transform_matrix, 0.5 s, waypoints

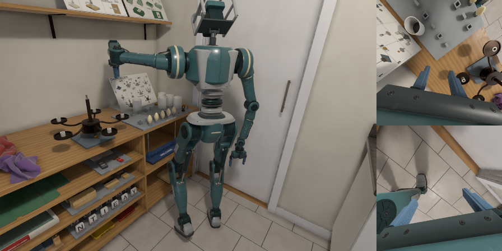R 83 -329 482, 0 0 -100, 0 -100 0, 110. L 461 540 1127, 0 -1 -100, -97 26 -1, 44. Base. Camera -1116 494 1421, 87 -28 -41, -29 -96 5
right matrix: 1.000 0.004 0.003 0.083 0.004 -1.000 -0.003 -0.329 0.003 0.003 -1.000 0.482; gripper: 0.110
left matrix: -0.257 -0.966 0.003 0.461 -0.966 0.257 -0.010 0.540 0.009 -0.005 -1.000 1.127; gripper: 0.044
base: 0.000 0.000 0.000

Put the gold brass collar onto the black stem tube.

right matrix: 1.000 0.004 0.004 0.083 0.004 -1.000 -0.003 -0.329 0.004 0.003 -1.000 0.482
left matrix: -0.257 -0.966 0.003 0.460 -0.966 0.257 -0.009 0.540 0.008 -0.005 -1.000 1.127
base: 0.059 -0.042 -0.253
